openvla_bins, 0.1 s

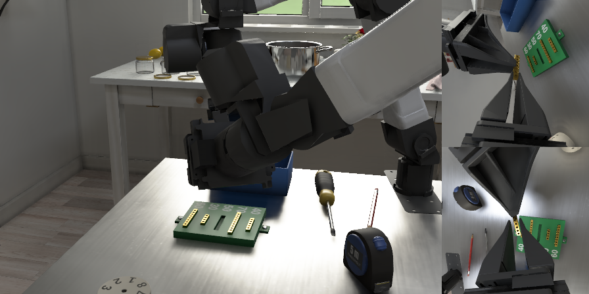R 29 11 705, 14 98 -16, -99 15 2, 15. L 31 21 679, -29 19 94, 13 98 -16, 8. Camera 375, 0 -95 -32

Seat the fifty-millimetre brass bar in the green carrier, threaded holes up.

128 128 128 128 128 128 0 128 128 128 128 128 128 0
